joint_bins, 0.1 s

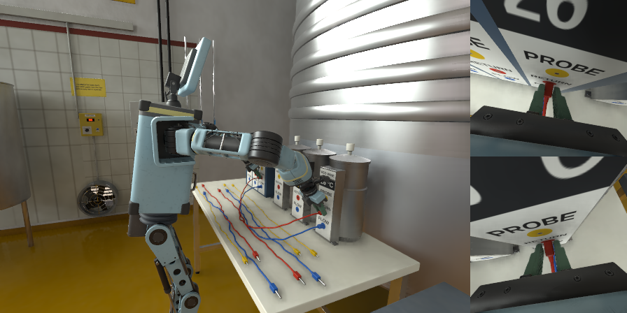R joints 100 51 -118 86 -118 38 -125, 600 -370 132, 56 -1 -83, -1 -100 0, 22. L joints 100 37 -117 91 -129 49 -103, 597 228 136, 57 1 -82, 1 -100 0, 17. Torso joints 512. Base. Camera -93 -1095 546, 35 92 -18, 93 -36 1

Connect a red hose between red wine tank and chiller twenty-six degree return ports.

128 128 128 128 128 128 128 69 128 128 128 128 128 128 128 70 128 128 128 128
